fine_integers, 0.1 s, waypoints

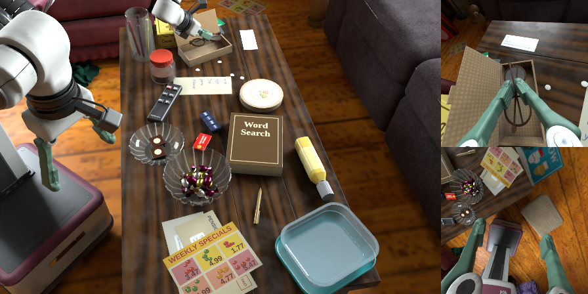R 527 3 853, 0 0 -100, 0 -100 0, 100. L 214 740 542, 20 68 -71, 96 -28 0, 2. Camera 937 -193 1350, -37 53 -76, 81 58 0
52747,281,85307,31410,12,-3,10000,21354,74047,54227,-20307,-15280,-8402,208

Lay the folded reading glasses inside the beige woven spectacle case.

52749,272,85306,31415,3,0,10000,21442,73946,52715,-20427,-15156,-8463,0
